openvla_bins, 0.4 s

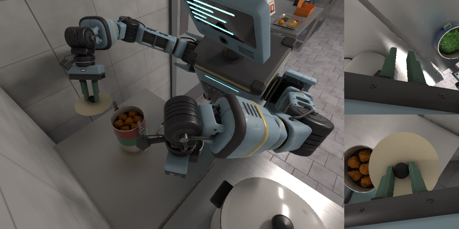R -305 -63 655, -1 92 39, -100 -2 4, 26. L 19 149 481, 0 66 75, 21 -73 65, 20. Base. Camera 713, 0 -66 -75

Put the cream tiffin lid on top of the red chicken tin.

162 133 124 129 129 128 0 128 128 128 128 128 128 46 128 128 128
